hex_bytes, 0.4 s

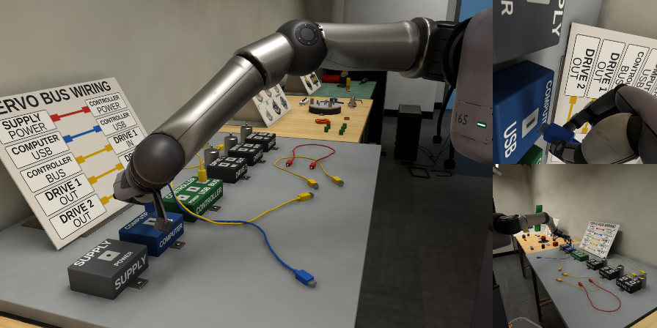R -183 303 707, 21 63 75, -97 7 22, 5, tips 15 26 104, 13 51 106, 6 38 52, -8 37 47. Base. Camera 1209, 0 31 95, 100 0 0

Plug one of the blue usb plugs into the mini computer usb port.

7FA7B281A800800800FFF80080080080080080080080080080080080086E7F2800
